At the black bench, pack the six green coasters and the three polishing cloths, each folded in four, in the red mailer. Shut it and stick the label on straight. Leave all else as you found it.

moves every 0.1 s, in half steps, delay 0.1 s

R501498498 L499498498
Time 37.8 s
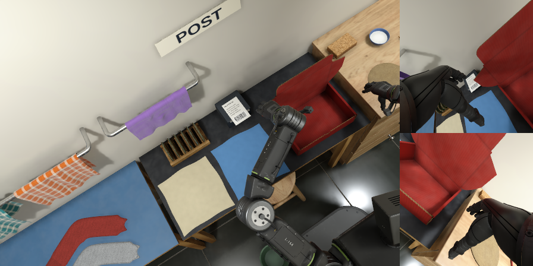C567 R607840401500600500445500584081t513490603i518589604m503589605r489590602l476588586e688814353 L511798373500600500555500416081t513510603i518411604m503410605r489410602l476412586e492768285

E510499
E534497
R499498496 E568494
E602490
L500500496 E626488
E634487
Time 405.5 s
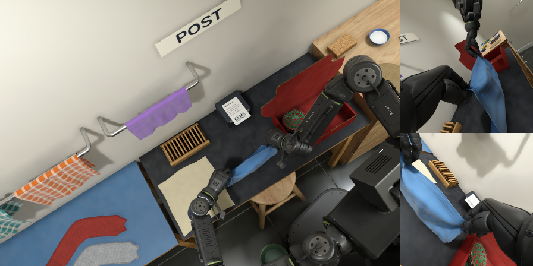C567 R509833356498600502427497569000t514541604i520546607m502537605r489538602l476540592e575746380 L467835328526587542455550426000t511462603i515454606m503457604r490461603l477460592e470797227

R522532471 L521532470
R522534471 L522532471
R522532471498500499500 L522530471
R522532471 L522530471
R521530473 L521528473
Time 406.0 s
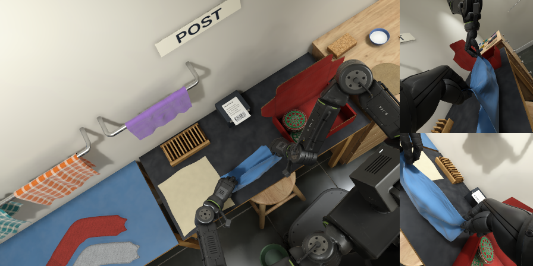C567 R513840350499600501427498568000t514541604i520546607m502537605r489538602l476540592e571753382 L471842322526587542455550426000t511462603i515454606m503457604r490461603l477460592e472797222

R518526476498500499500 L518526476
R516520482 L514520481
R512514486 L512516486
R509510492 L508508491
hold
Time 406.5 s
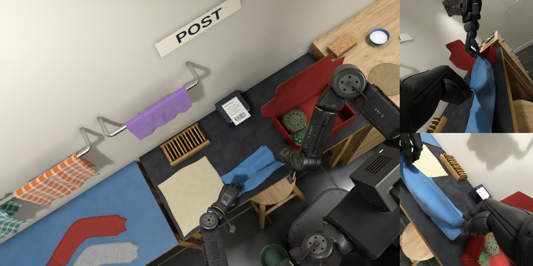C567 R516845345500600500427499568000t514541604i520546607m502537605r489538602l476540592e567756380 L474848317526587542455550426000t511462603i515454606m503457604r490461603l477460592e474797218

hold
hold
R498502509 L498500509
R493504518500502500500 L493504515
R486510528500504500500e502506507 L486508525
R481514534e502508507 L481510531
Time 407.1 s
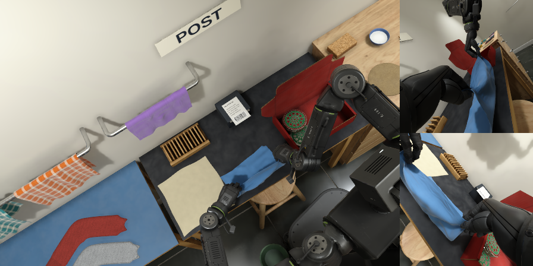C567 R515846346500600500427499568000t514541604i520546607m502537605r489538602l476540592e567757381 L473848318526587542455550426000t511462603i515454606m503457604r490461603l477460592e474797219

R477516538500506500500 L480512535
R477520538500506500500 L480514535
R477524538499508502500e500536521 L481518534
R480528538499508502500e501548527 L481522531
R481532537502508501500e497550524 L482528530
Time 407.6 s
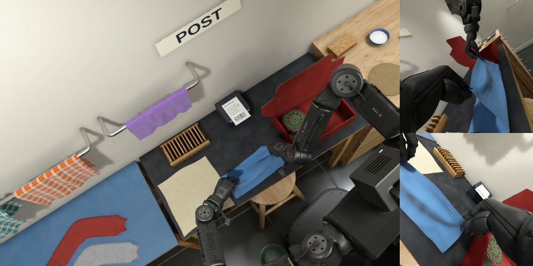C567 R510850354500600500430500571000t514541604i520546607m502537605r489538602l476540592e567760383 L469851325527587542455550426000t511462603i515454606m503457604r490461603l477460592e471801226

R484536534502508501500e494544513 L484530528e491530537
R484540528502508501500 L486534525e494538534
R486542525500508500500e492550509 L486536522e499540528
R487546521500508500500e495560515 L489538519e501540530
R493548518500510500500e494560513 L491540516e503540524
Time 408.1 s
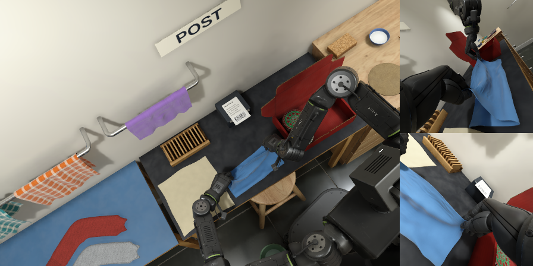C567 R506858361500600500434500575000t514541604i520546607m502537605r489538602l476540592e566770386 L465858331527587542455550426000t511462603i515454606m503457604r490461603l477460592e469808234

R495546515500508503500 L494538513e504540522
R498540509500508503500 L495536509e507536517
R498532506 L498530506e505530515
R500524503500504500500 L500522503
R502514501 L502512501
